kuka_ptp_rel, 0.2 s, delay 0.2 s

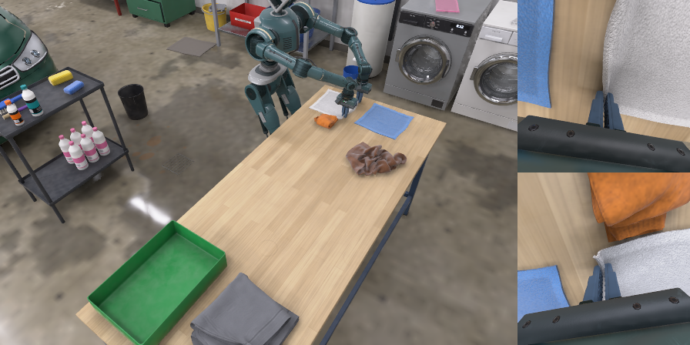R joints 86 10 -117 63 -79 64 -40, 539 -70 17, -1 0 -100, -100 -1 1, 6. L joints 72 20 -91 66 79 -78 -42, 540 113 18, -3 -1 -100, -100 -1 3, 4. Torso joints 413. Base. Camera 1280 -1814 1350, -45 56 -69, 80 60 -4

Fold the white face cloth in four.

R: PTP_REL {A1 1.83, A2 1.21, A3 -0.87, A4 4.38, A5 -2.26, A6 -1.43, A7 3.96}
R: GRIP(0.0)
L: PTP_REL {A1 0.62, A2 1.80, A3 -0.09, A4 4.43, A5 -1.68, A6 0.34, A7 2.87}
L: GRIP(0.0)
